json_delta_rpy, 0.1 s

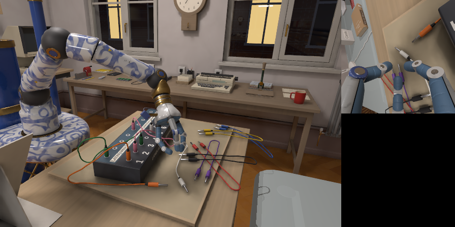R 692 51 114, 52 -39 -76, -51 57 -64, 25, tips 0 -21 146, 18 10 146, -18 10 147. Base. Camera 983 -508 478, -45 81 -36, 87 49 1

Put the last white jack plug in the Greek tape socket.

{"arm": {"position": {"x": 3.2, "y": -1.6, "z": -15.8}, "rotation": {"roll": -1.5, "pitch": 0.6, "yaw": 0.7}}}
